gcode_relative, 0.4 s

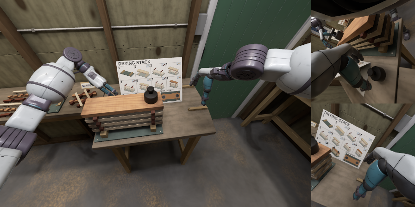R 609 -269 1079, 2 15 -99, 100 4 3, 119, tips 21 -14 152, 30 128 154, 6 130 155. L 780 233 977, 25 -26 -93, 68 73 -2, 92, tips 22 -1 154, 30 -113 155, 6 -114 155. Base. Camera 183 -8 1468, 68 -7 -73, -11 -99 0

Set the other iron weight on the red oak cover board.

T2 G91 G1 X1.9 Y2.2 Z-13.9 A-0.2 B-0.2 C-0.3 S92.2
